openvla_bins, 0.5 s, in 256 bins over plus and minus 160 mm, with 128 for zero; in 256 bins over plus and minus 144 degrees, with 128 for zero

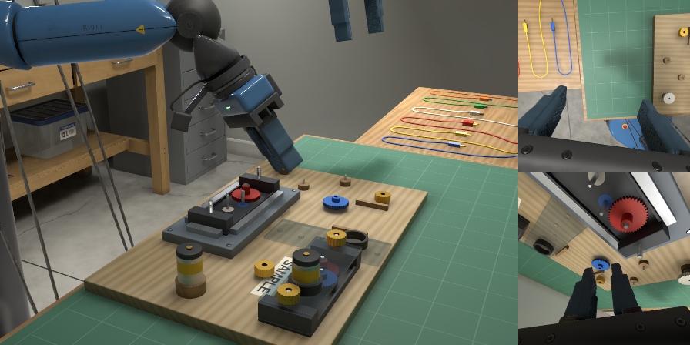R 37 -18 808, 55 78 29, -42 -4 91, 22. L 178 -250 1015, 17 95 25, -66 30 -69, 94. Base. Camera 370, 0 -93 -37

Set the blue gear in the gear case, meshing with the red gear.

144 131 129 155 159 141 69 128 128 128 128 128 128 255 128 128 128
